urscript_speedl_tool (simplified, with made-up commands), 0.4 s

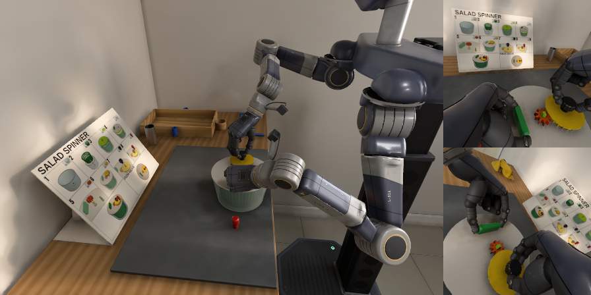R 61 473 751, 1 100 0, -87 1 -50, 22, tips 14 28 124, 23 64 125, 6 65 125, -10 41 65, -22 40 58. L 48 498 644, 7 73 68, 99 0 -11, 33, tips 15 -14 124, 15 -79 125, 6 -45 63, -10 -43 56, -22 -41 51. Base. Camera 637, -1 51 86, 100 2 0

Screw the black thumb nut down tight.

right: speedl(in_tool([-0.001, 0.000, 0.000, 0.00, 0.01, 1.55]), a=5)
right: rq_move(243)
right: set_thumb([0.007, 0.026, -0.020])
right: set_index([-0.003, -0.019, -0.009])
right: set_middle([-0.002, -0.017, -0.011])
right: set_ring([0.000, 0.000, -0.008])
right: set_little([0.004, 0.000, -0.007])
left: speedl(in_tool([0.000, 0.000, 0.000, 0.00, 0.00, 0.00]), a=5)
left: rq_move(207)
left: set_thumb([0.000, 0.000, 0.000])
left: set_index([0.000, 0.000, 0.000])
left: set_middle([0.000, 0.000, 0.000])
left: set_ring([0.000, 0.000, 0.000])
left: set_little([0.000, 0.000, 0.000])
set_base([0.000, 0.000, 0.000])
